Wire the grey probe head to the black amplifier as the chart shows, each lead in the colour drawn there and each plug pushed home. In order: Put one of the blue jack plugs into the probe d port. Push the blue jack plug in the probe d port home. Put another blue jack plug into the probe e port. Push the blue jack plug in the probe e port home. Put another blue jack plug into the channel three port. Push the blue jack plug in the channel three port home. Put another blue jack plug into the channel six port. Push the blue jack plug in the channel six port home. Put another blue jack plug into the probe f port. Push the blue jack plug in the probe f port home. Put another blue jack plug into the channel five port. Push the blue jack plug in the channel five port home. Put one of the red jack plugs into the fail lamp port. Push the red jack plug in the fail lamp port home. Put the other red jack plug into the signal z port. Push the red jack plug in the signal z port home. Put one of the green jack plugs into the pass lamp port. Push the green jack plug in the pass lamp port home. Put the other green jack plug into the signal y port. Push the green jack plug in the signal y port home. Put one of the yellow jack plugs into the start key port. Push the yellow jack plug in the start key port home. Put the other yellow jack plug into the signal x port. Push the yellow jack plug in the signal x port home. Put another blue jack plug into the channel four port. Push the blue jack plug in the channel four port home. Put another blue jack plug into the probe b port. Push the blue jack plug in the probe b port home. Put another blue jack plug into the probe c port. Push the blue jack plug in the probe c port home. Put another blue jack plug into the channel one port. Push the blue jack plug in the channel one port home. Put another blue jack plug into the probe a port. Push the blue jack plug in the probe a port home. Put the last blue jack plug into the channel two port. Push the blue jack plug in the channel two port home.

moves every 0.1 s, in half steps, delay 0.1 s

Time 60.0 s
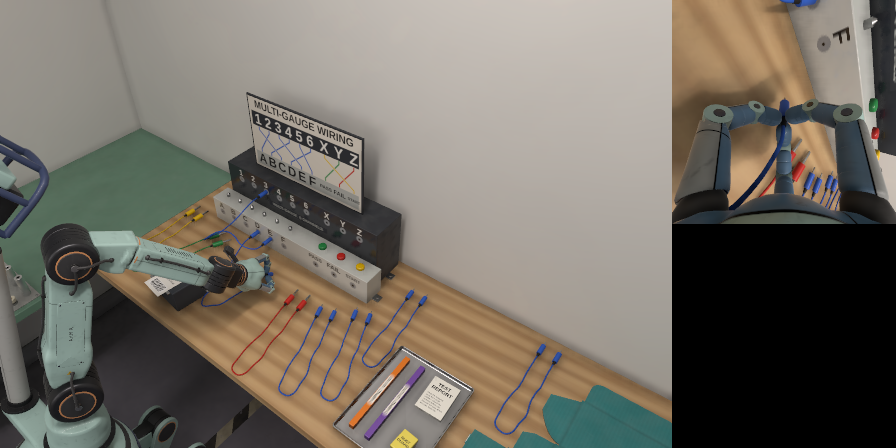C540 R443784532536568565592463487008t500488631i511504631m489506631e359689458

R500526500
R500526500
R500520500502500500500i493498495
Ri494498497
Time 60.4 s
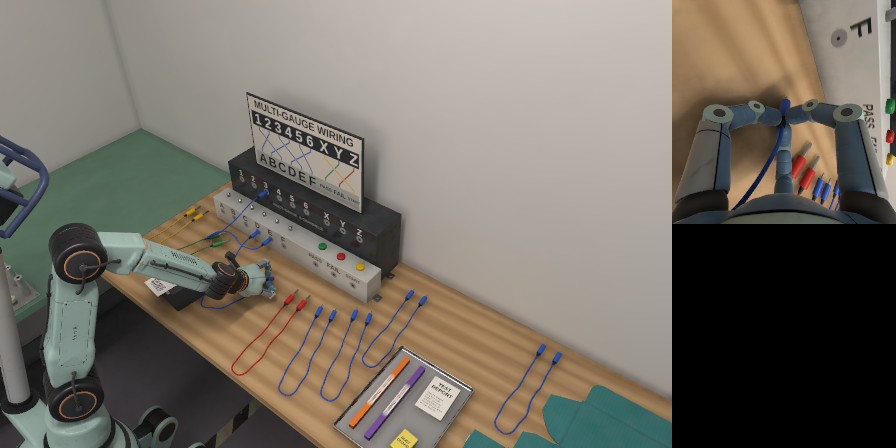C540 R443790532536567565592463487008t500488631i510504630m489506632e362691460

Rt500502499i498499499m503498498
R500500500t500499500i501500501m500500499
Rt500497500i503501501m498501500
Rt500496500i504502501m496502500
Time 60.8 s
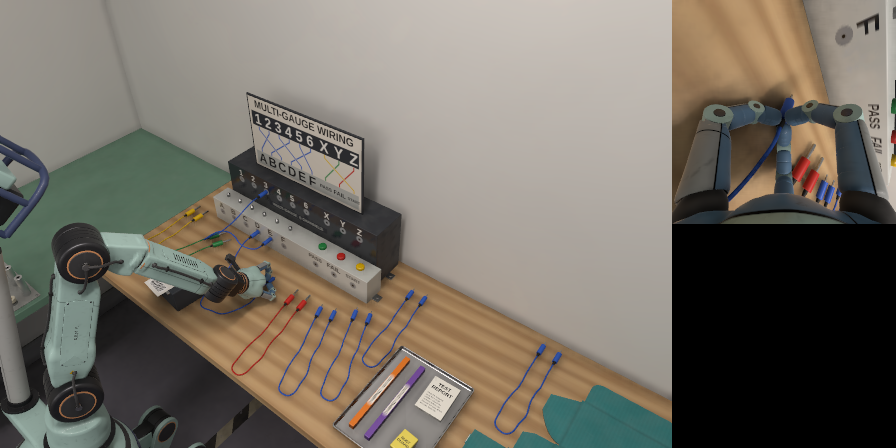C540 R443790532536567565592463487008t500487631i510504630m489506632e362691460

Ri504502500
Rt500497500i503502500m497502500
Rt500498501i502502501
Ri502502501
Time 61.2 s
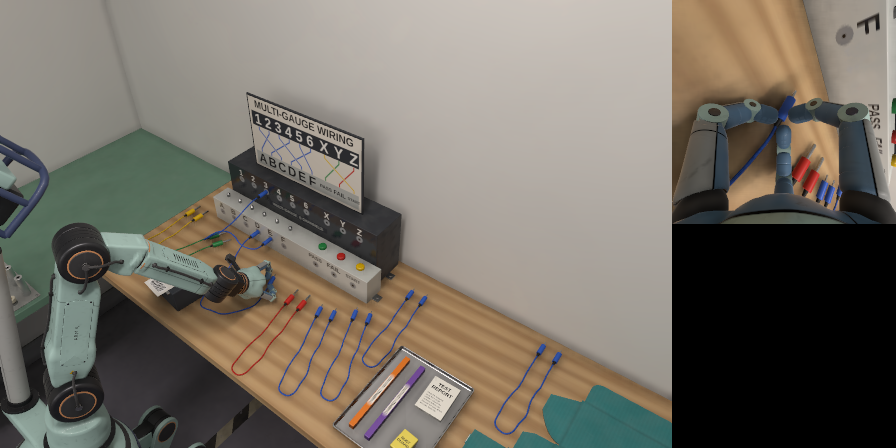C540 R443790532536567565592463487017t500483631i515506631m485508632e362691460

R500490500t500499501i501502501
R500474500
R500462498498500500500m500500501
R500462498496500501500
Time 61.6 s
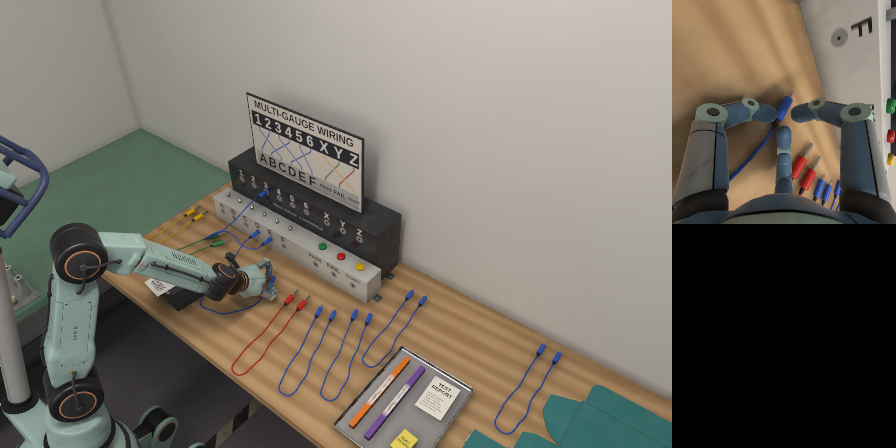C540 R443787532536567565592463487020t500482632i516508632m484509632e360690458

R495466497491498506500
R493472495482498510500i500501501
R494480491476500513500
R493486487473500516500
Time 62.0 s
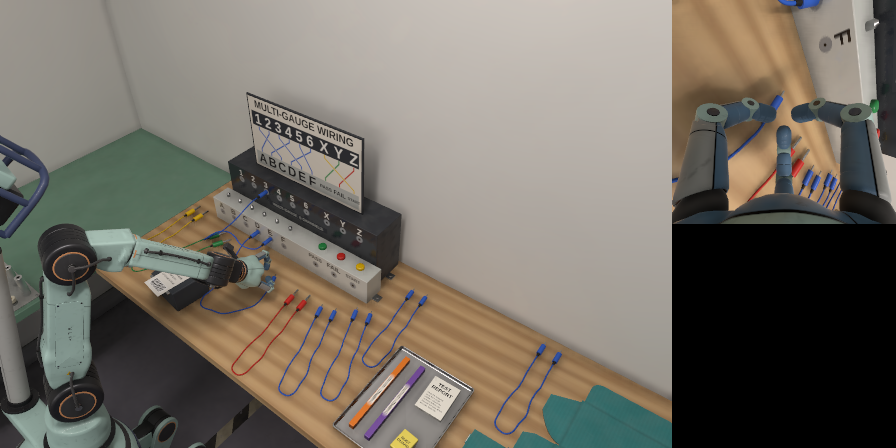C540 R442780530532575559594467492020t500482632i516509632m484509633e357688456

R493492487475500516500
R496494491480502510500
R499496494487502507500
hold
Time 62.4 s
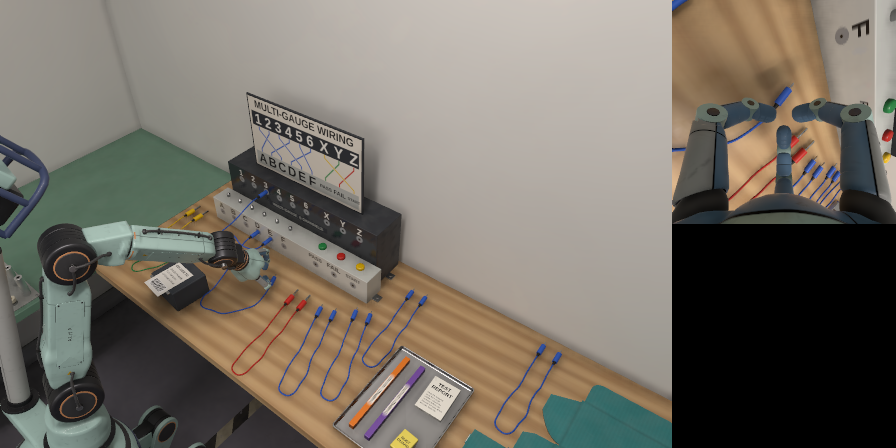C540 R441778528525586545597475496020t500482632i516510633m484509633e357689457

hold
hold
R508514511500490500500
R517530521500478500500
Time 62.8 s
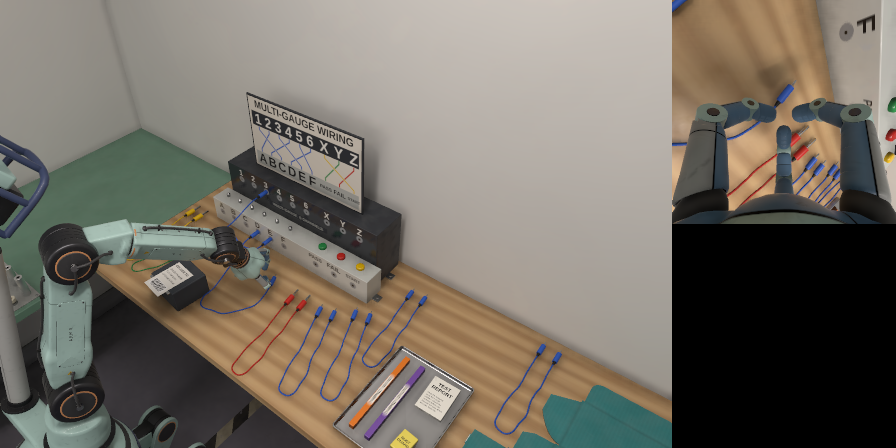C540 R441778528524587544597475497020t500482632i516510633m484509633e359689458

R522540528500474500500
R520542527500474500500
R514542518500482498500
R508538509500492498500
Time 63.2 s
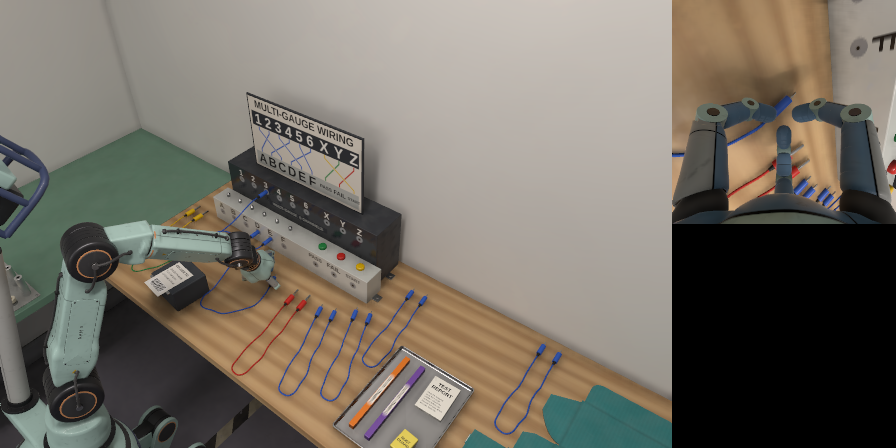C540 R445787533515587547596476515020t500482632i516510633m484509633e369694464

R501530504
R500520500t500505501i496497500m505497500
R500512500
R500506500t500505500i495497500m505497500
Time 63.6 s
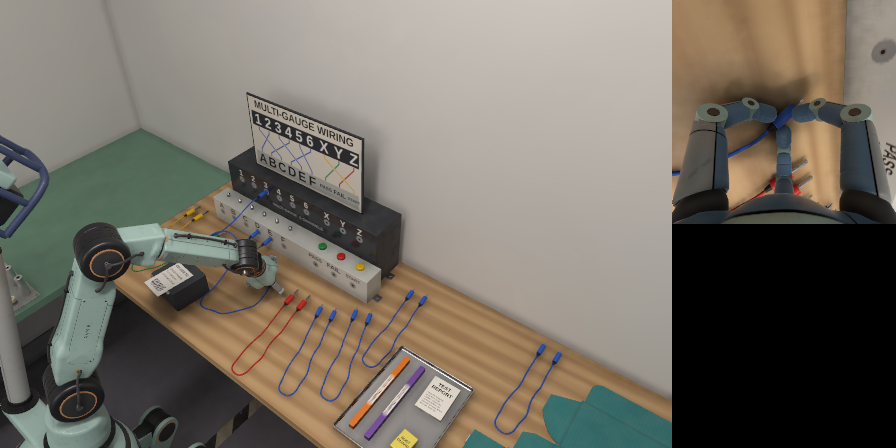C540 R445793534515587548595475516016t500484633i515509633m486508633e371695465

Rt500500499i499499499m502499499
R500508500t500502497i495497497m505497496
R500510500t500503497m505497495
hold
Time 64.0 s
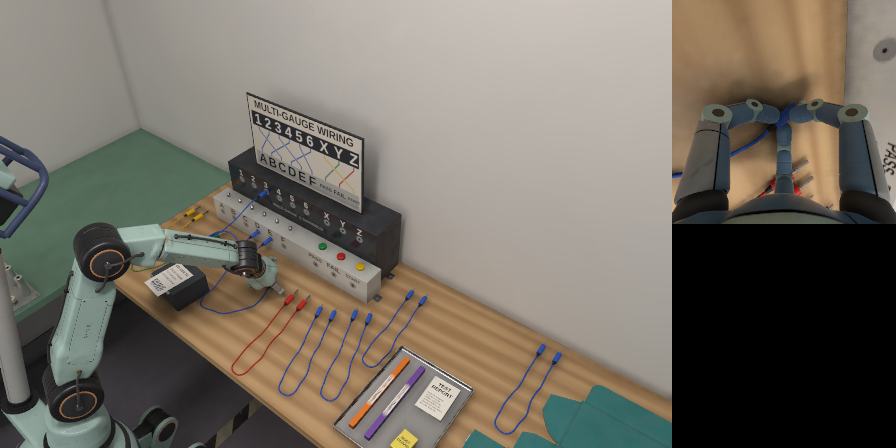C540 R445793534515586548595475516013t500486632i513508631m488507633e371695465

Ri497498499m504497497
Ri497499500
Ri498499501
hold
R500506500m504496497
R500494500
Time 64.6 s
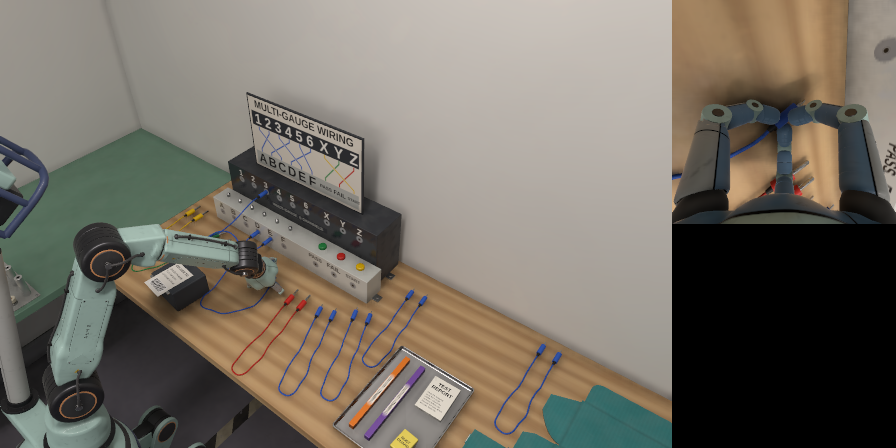C540 R445793534515587548595475516012t500486632i512507630m488508632e371695465

R500480500
R500468498m504495496
R497462496t500503498m505495496
R496456491502500500500t500504497i498499499m506494495
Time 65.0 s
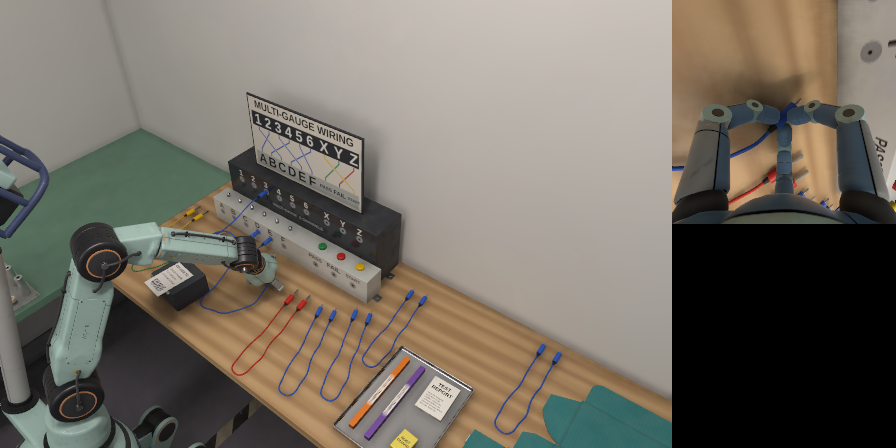C540 R445787533515587548595475517011t500486632i511506631m488507632e368694463

R494446483502502500500t500505497i497499499
R493426475502504500500i497498498m507493494
R492412473502506500500
R499404484504510499500t500506496i497498499m508492493
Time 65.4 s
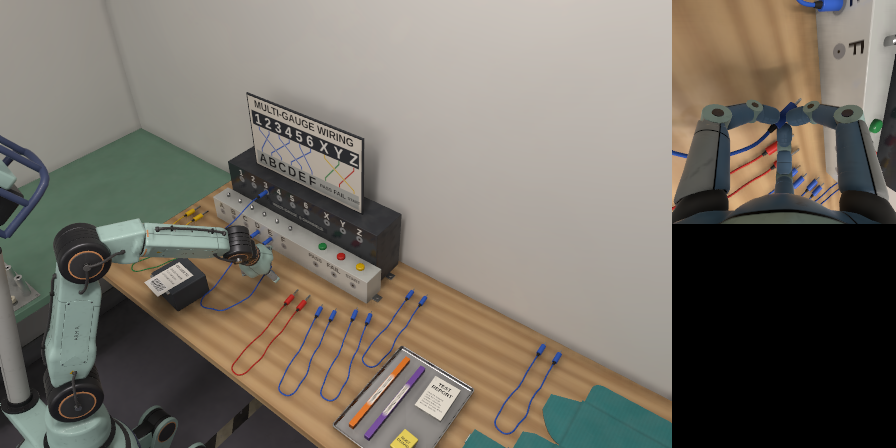C540 R444772529517586549596474513010t500486632i510505630m488507632e361690458

R508406500506514499500t500507495i497499499m509492492
R523426534508518498500i498499500m508492493
R540450563509522496500i499500501
R550474584509524496500m508491493
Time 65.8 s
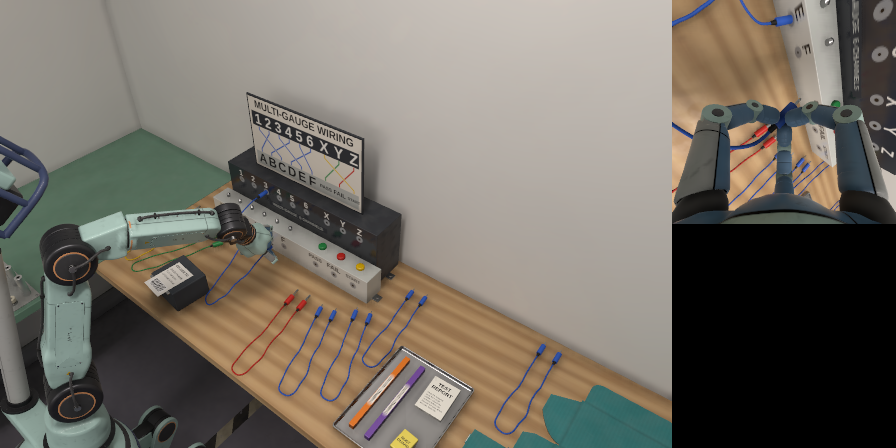C540 R449755535525583550596472499009t500486632i509505630m488507632e360690458

R551490587509522496500i498499500m509490492
R549500588509520494500t500508494i497498499m510490490
R546502584509520494500t500509493i496498498m511489489
R537506570509518494500
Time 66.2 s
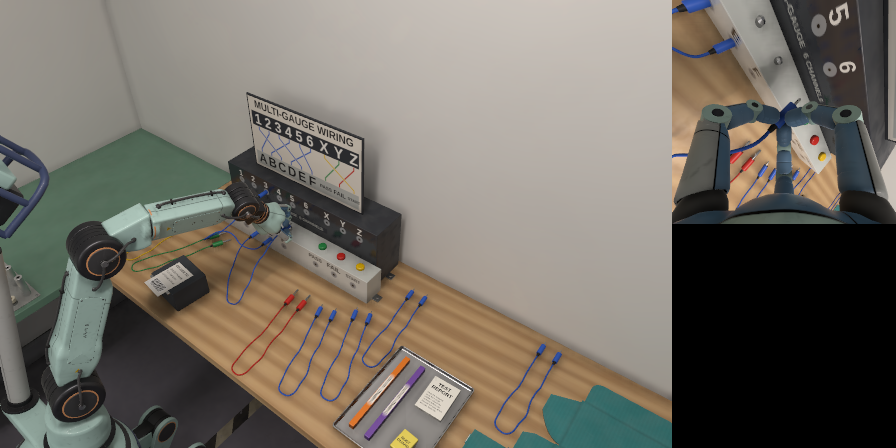C540 R460754554535579550594470482009t500486632i509505630m488507633e370696467

R527510552507512494500
R514506528t500510493m511488489
R506504509502502498500t500509494i500500501m509489490
Rt500507495i503501503m508490491
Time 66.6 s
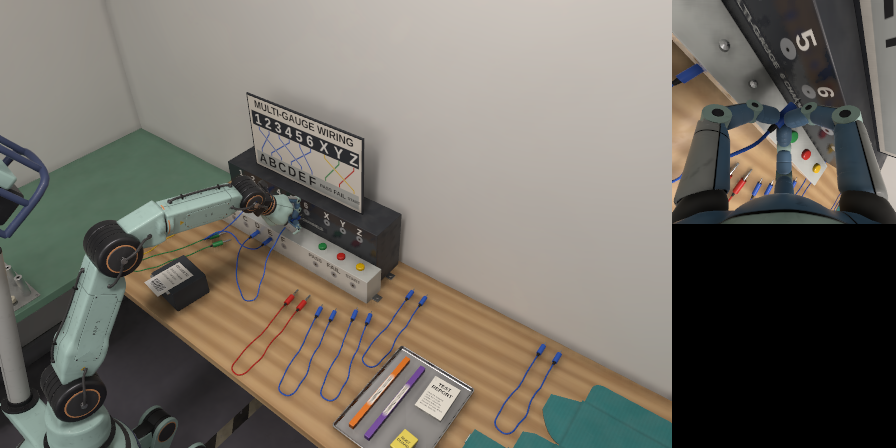C540 R464755561540577550592468476008t500486632i508505629m488507633e373699472

R500500498
Rt500508494
hold
R503500504
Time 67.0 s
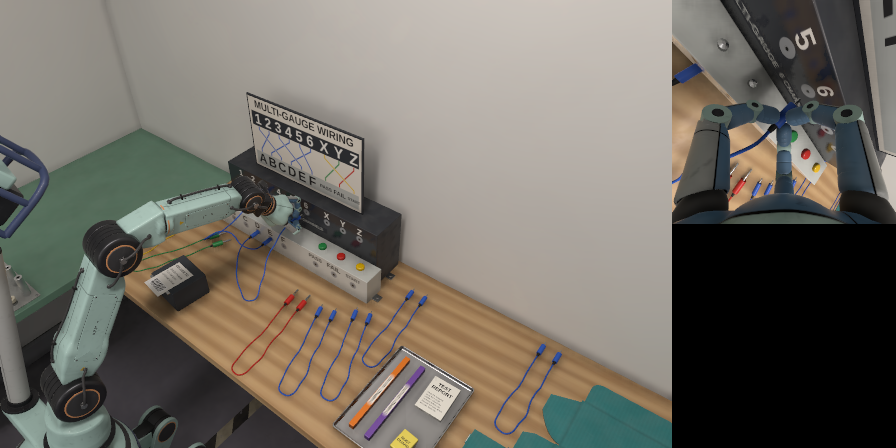C540 R464755561540577550591468476010t500486632i510506631m488507633e373699471

R510500510i499500500m509490491
R513502514
R511502512
R508500509
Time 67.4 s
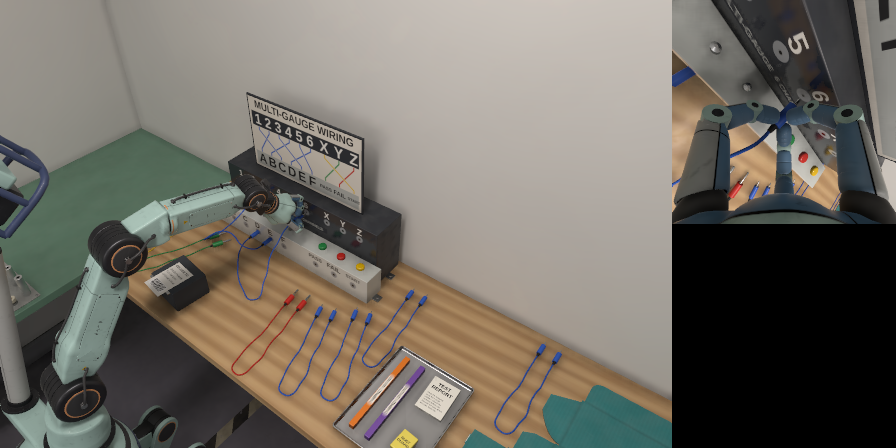C540 R466756563540577550592468476010t500486632i510506631m488507633e375701473

R506500507
R506502507
hold
R502498502504500497500
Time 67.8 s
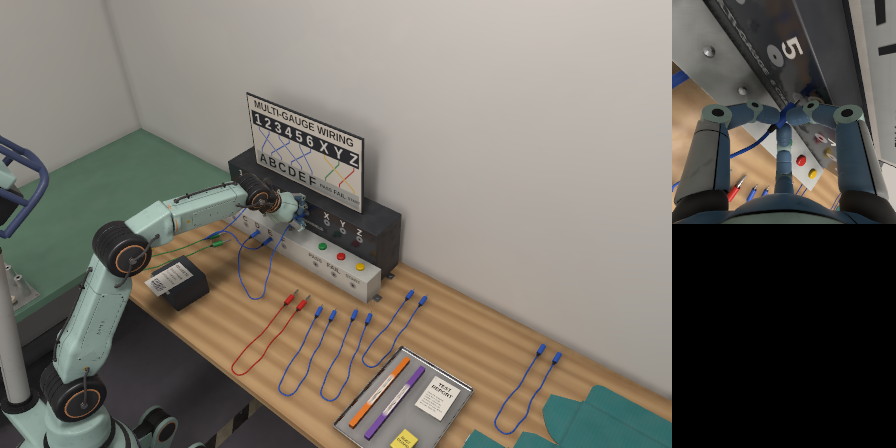C540 R467756564540577550591468476010t500486632i510506631m488507633e377702475

R502498502509500492500t500509493i498499500m510489490
R503500504516500488500t500508494i500500501m509490491
R501500504521498483500
R503500504521498483500t500509494i499500500m510490490
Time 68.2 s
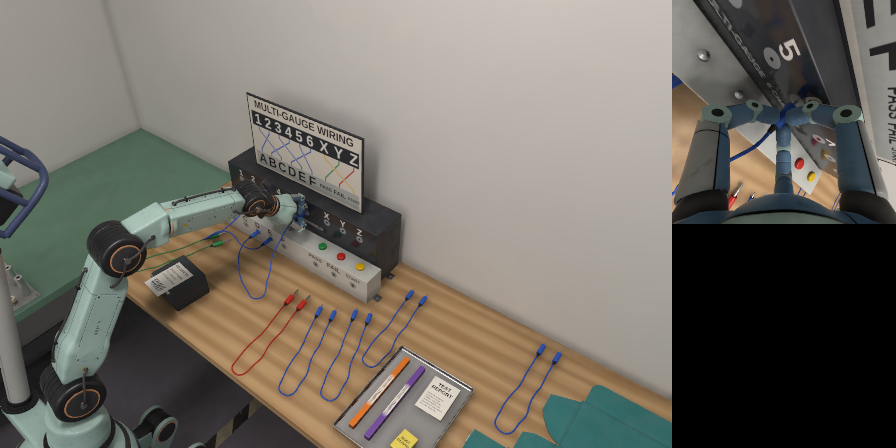C540 R467756565546567558589463473010t500486632i510506632m488506632e373699472

R505500503518500486500i492495492m512491490
R504500501511502492500t500510493i491494490m512490489
Ri493496493m512490489
R500498502502500498500i498499500m512489489
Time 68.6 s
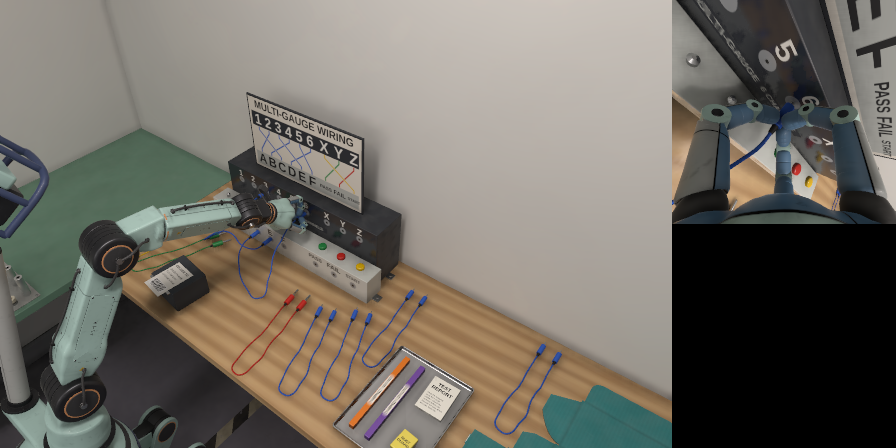C540 R468756565550559563586460469006t500486632i505502626m488506632e372698470

Ri500501502
hold
R502500500
Ri501501502m512489488
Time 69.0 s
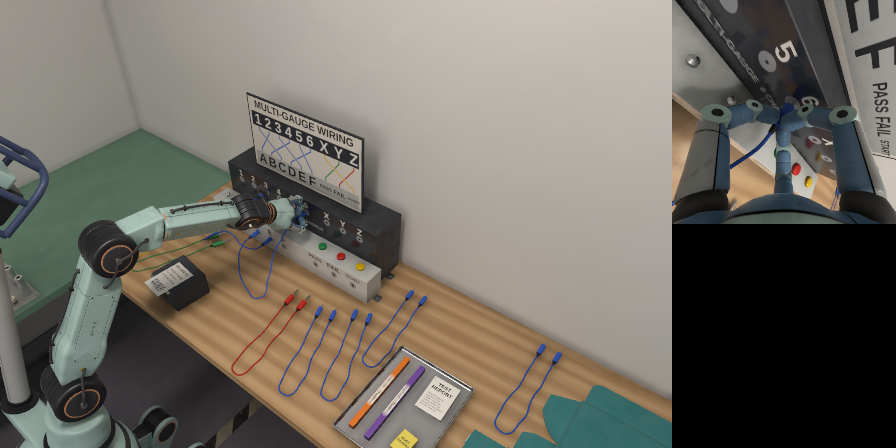C540 R468755565550559563586459469006t500486632i505503626m488506632e372697470

R500500500
R498500500t500505496i500500501m506494494
R498500500500500502500t500499500i499500499m500499500
Rt500498500i501501499m498501500
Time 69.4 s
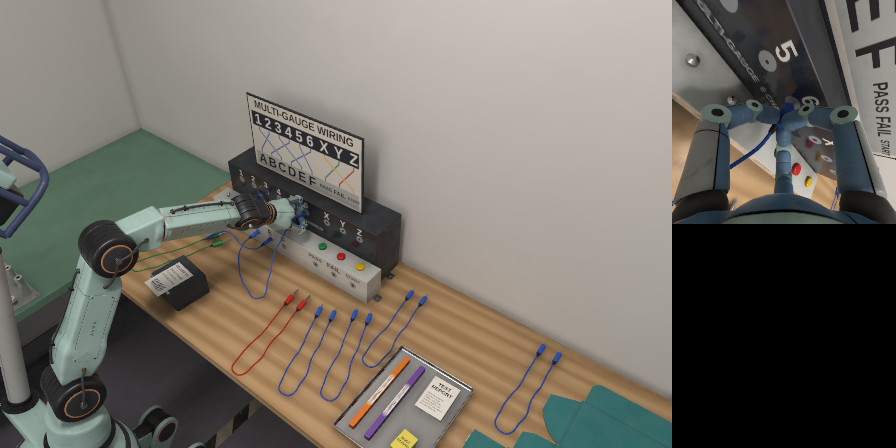C540 R468755565550559563586460469007t500485632i505503627m488506633e372697470

Rt500497500i503501500m497502500
Ri503501500
hold
Ri504502502
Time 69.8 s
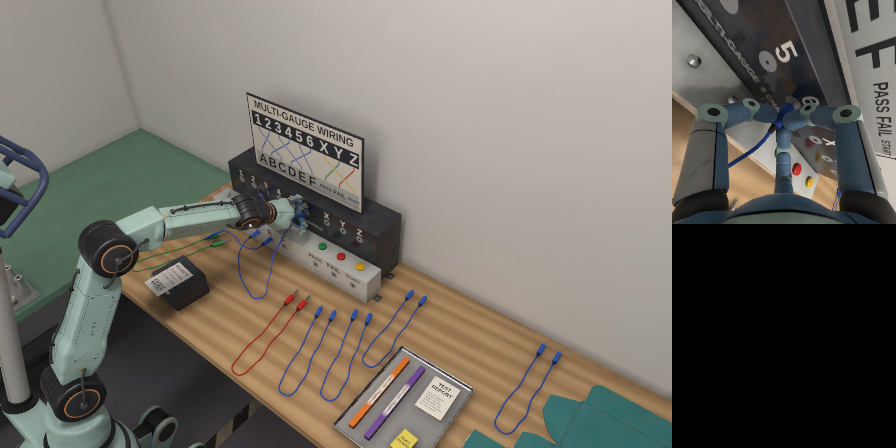C540 R467755565550559563586460469013t500482632i508504627m485508633e372697470

Ri505503504
R497500496498500500500i506503505
R494502491i504503504
R491504488496500503500i503502502
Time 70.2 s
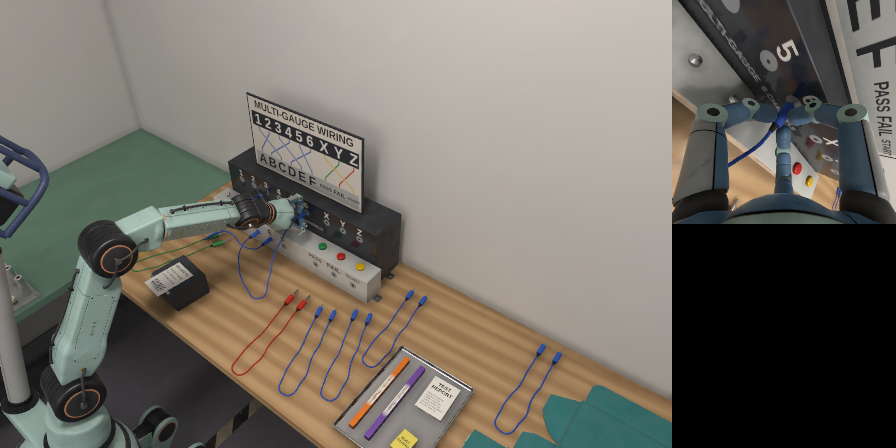C540 R467756564550560563586460469018t500482632i513507631m485508633e371697469

R489506486
R492506489496502503500
R495504495
hold
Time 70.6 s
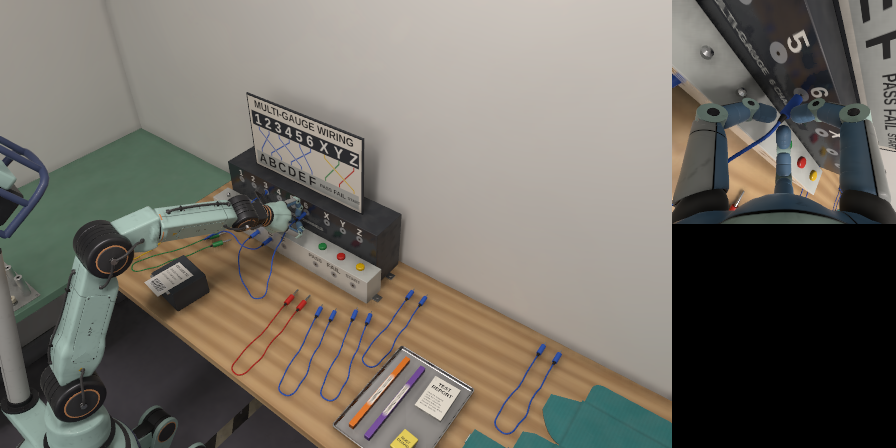C540 R465757562549562561587461469019t500482632i515509632m485508633e370696468

hold
Rt500505500i496498500m505498500
hold
Rt500505500
Rt500504500i496498500m505497500
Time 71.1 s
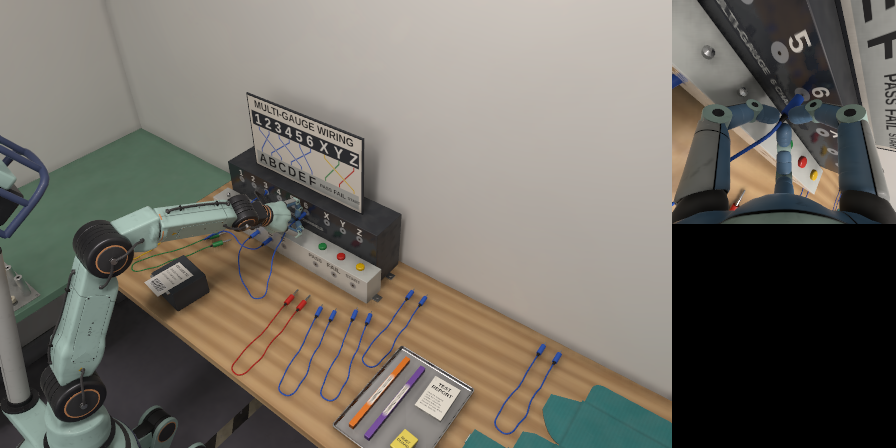C540 R465757562549562561587461469010t500487632i512507632m489507633e370696468

Rt500504500i500500501
Rt500504500i501500500m504497500
Rt500501499i497498498m503498498
Rt500503497i493496496m506496495
Rt500504497i493496496m507496495
Rt500504498i495497497m505497496
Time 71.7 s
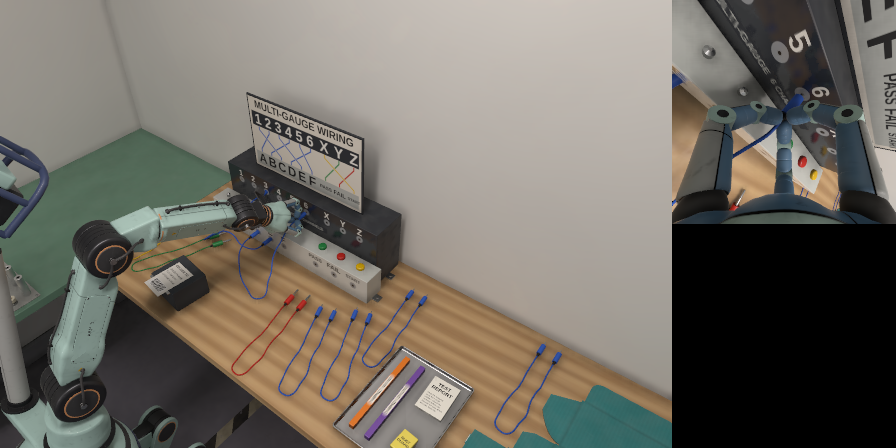C540 R465757562549562561587461469005t500490632i509505632m492505633e370696468

R502500502m505497496
R502496502t500504498i497499499m506496496
R503494504i497498498m507495495
R506496507t500505497i496498498
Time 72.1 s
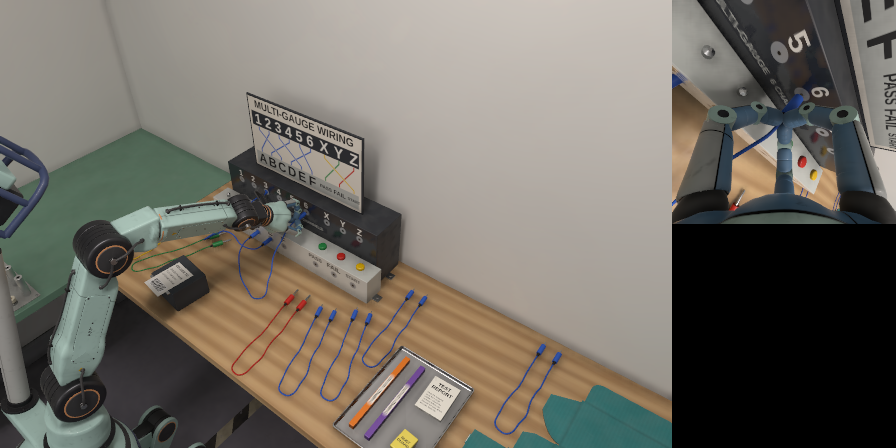C540 R465756562549562561587461469002t500490632i506503630m492505633e370696468

R508500511i496498497m508494494
R511500514t500506496i495497497m509494493
R513502516t500507496i495497497m510494493
R513502516i494497496m511494492
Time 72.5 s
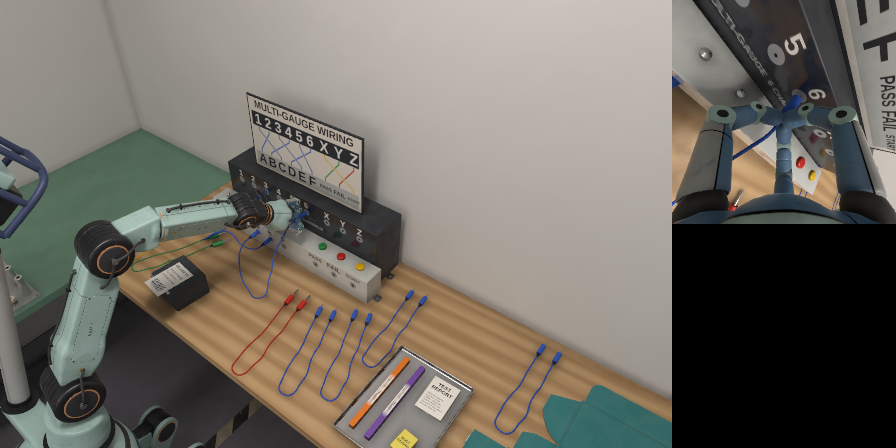C540 R466756563549562561587461469001t500489632i505503629m491504632e371697469

R512502516t500508495m512494492
Rt500509494i493497495m513494491
R508502511
Rt500510494i492496495m514493490
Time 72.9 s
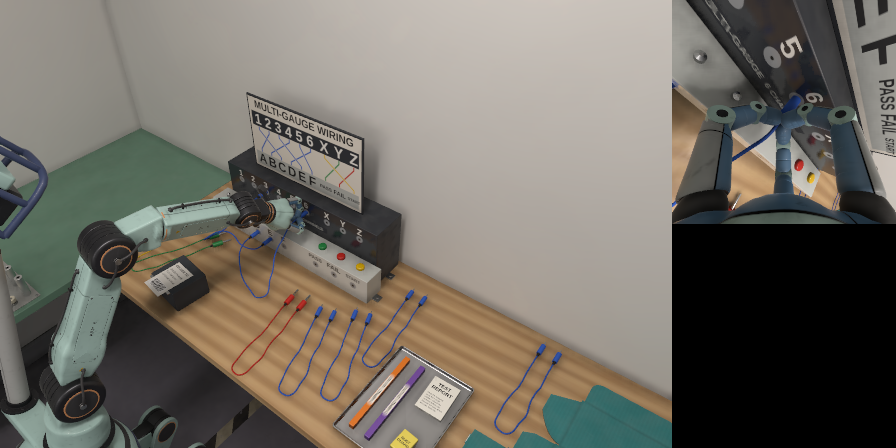C540 R467756564549562561587461470001t500489632i505502629m491504632e372698470

hold
R506502507
R500500502500500500500
R498500500t500509494i493496495m513493491
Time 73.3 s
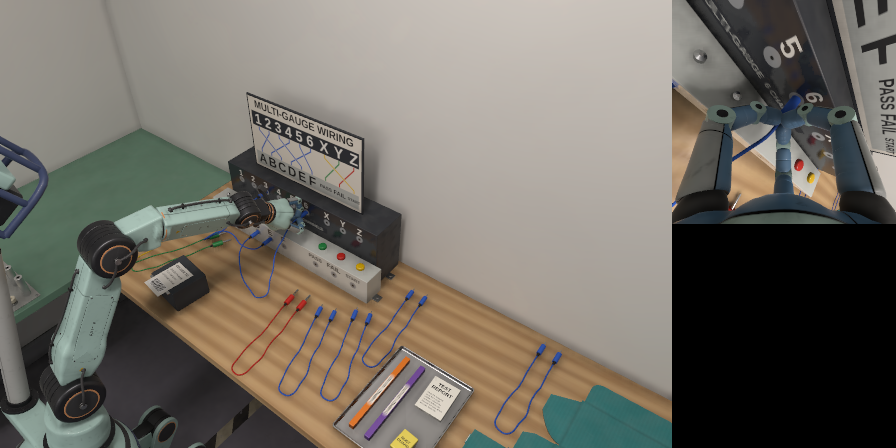C540 R467756564549562561587461470001t500490632i505503629m491504633e371697470

R500500500t500503497i499500499m506497495
R500500500t500496500i506504502m498501499
Rt500494500i509505503m495503500
Rt500494501m494503501
Rm495503501
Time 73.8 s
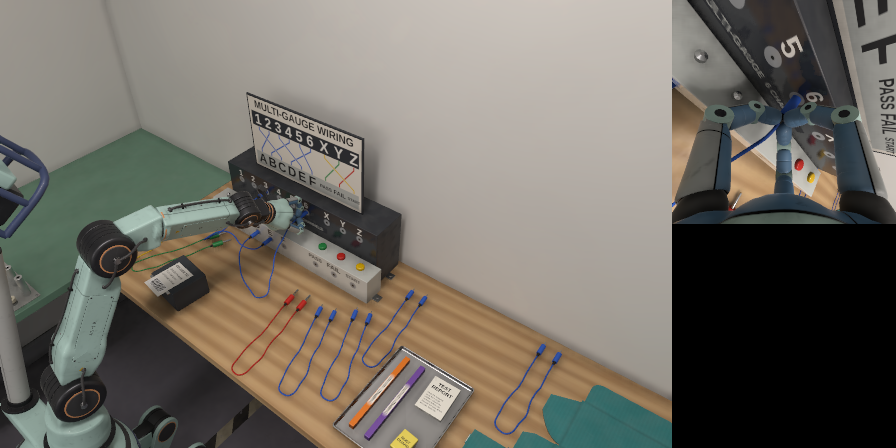C540 R466756564549562561587461470011t500486632i511506631m489506632e371697470

Rt500499500m498501500
hold
R497496496t500498500i502502500m499501500
R492492491
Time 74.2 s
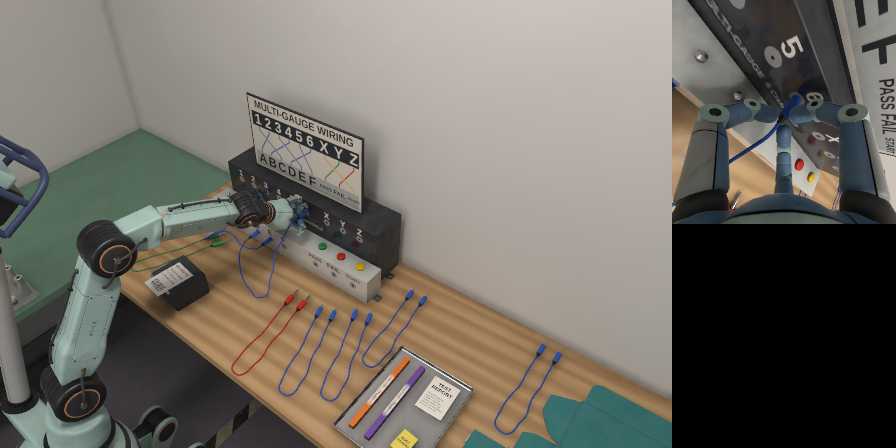C540 R466756564549562561587461470017t500483633i514508632m485508633e371697469

R486482482i502501500
R482468471498498502500
R484466452495496503500
R495482426491492506500
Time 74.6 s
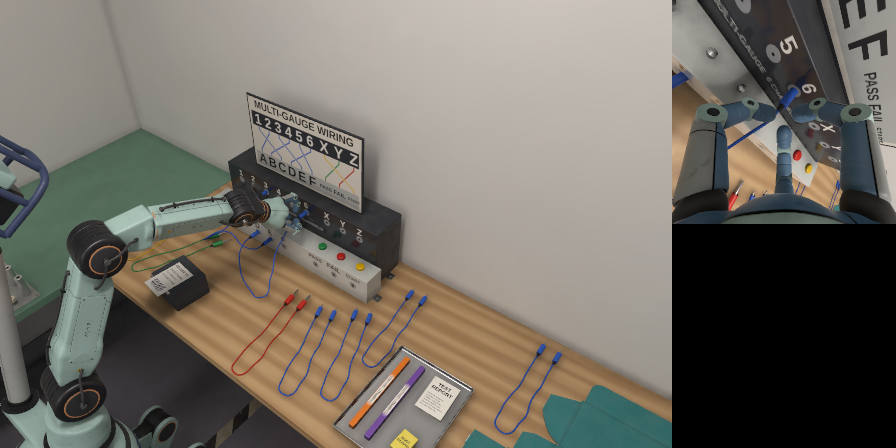C540 R463750557548563561588461471020t500482633i516509633m485509633e366693465

R508500411489490508500
R518514408489488508500
R522522408488488509500
R525526405488488509500
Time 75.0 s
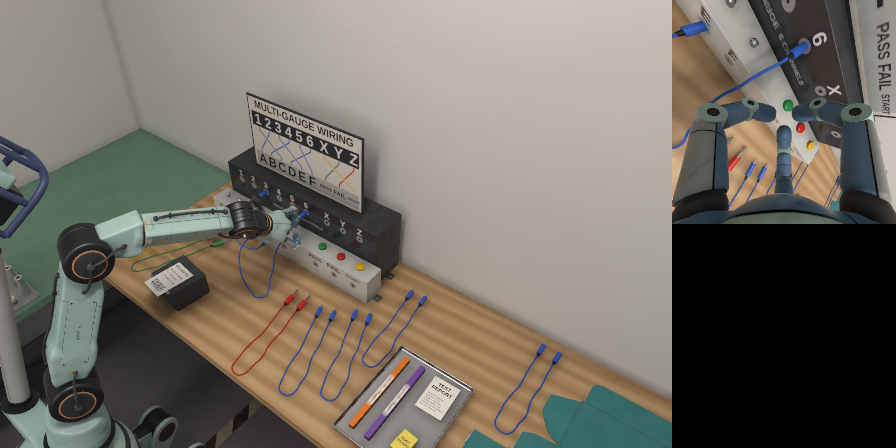C540 R466752537539571559592465482020t500482633i516509633m485509633e365692460

R525526403487488507500
R525526405485488507500
R524526407485488507500
R524528407485490507500
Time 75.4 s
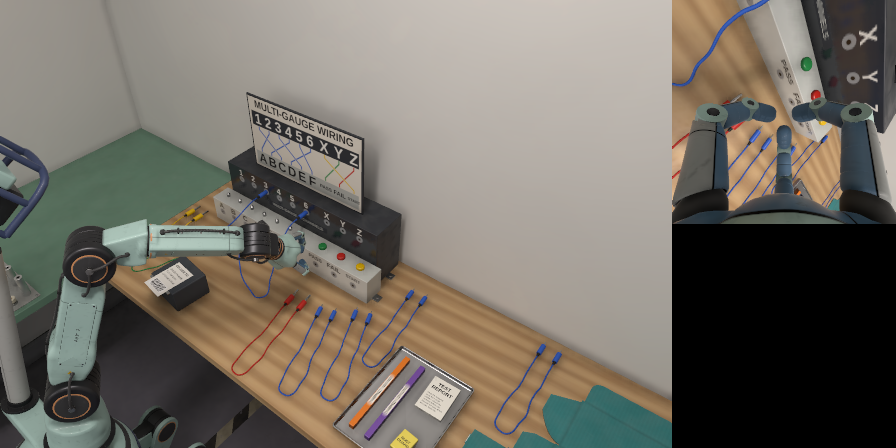C540 R470758516529578556595469494020t500482633i516509633m485509633e369692458

R524526407487490507500
R526528407485488507500
R525544425487488507500
R524568456489490504500
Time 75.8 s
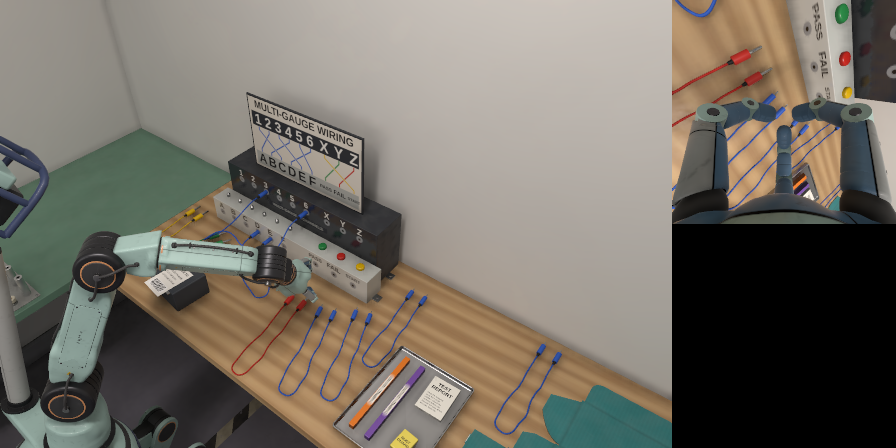C540 R475765497521584550596473505020t500482633i516509633m485509633e377695456

R518576486491494504500
R511564506492496502500
R506540511
R501518506
